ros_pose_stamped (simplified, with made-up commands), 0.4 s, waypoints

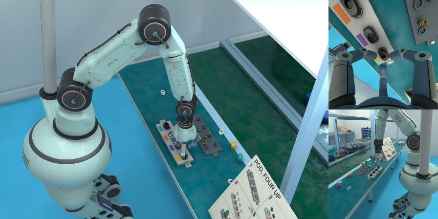R 341 -143 44, 1 0 -100, 52 -86 0, 32, tips 0 -24 132, 21 12 132, -21 12 132. Base. Camera -189 -1161 1348, 29 67 -69, 92 -39 1
pose: {position: {x: 0.3408, y: -0.1433, z: 0.0442}, orientation: {x: 0.964, y: 0.268, z: 0.003, w: 0.001}}
gripper: {position: 0.0322}
thumb: {thumb_x: 0.0000, thumb_y: -0.0242, thumb_z: 0.1323}
index: {index_x: 0.0209, index_y: 0.0121, index_z: 0.1321}
middle: {middle_x: -0.0209, middle_y: 0.0117, middle_z: 0.1322}
base: {forward: 0.0000, left: 0.0000, turn_left: 0.000}

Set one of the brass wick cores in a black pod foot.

pose: {position: {x: 0.4389, y: -0.0144, z: 0.0422}, orientation: {x: 0.981, y: 0.196, z: 0.000, w: 0.000}}
gripper: {position: 0.0321}
thumb: {thumb_x: 0.0000, thumb_y: -0.0241, thumb_z: 0.1323}
index: {index_x: 0.0211, index_y: 0.0119, index_z: 0.1320}
middle: {middle_x: -0.0210, middle_y: 0.0116, middle_z: 0.1321}
